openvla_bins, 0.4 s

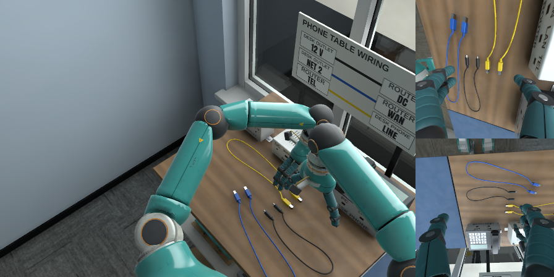R 260 156 1027, 7 65 76, -62 -57 54, 126, tips 0 -75 146, 12 74 147, -12 74 147. L 264 122 1276, -19 77 61, 80 -24 55, 106, tips 0 62 146, 12 -61 147, -12 -61 147. Base. Camera 1175, -7 -65 -76

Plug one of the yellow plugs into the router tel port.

128 128 128 128 128 128 255 128 128 128 128 128 128 128 128 128 126 138 138 128 128 128 161 128 122 128 128 139 128 128 139 128 128 128 128
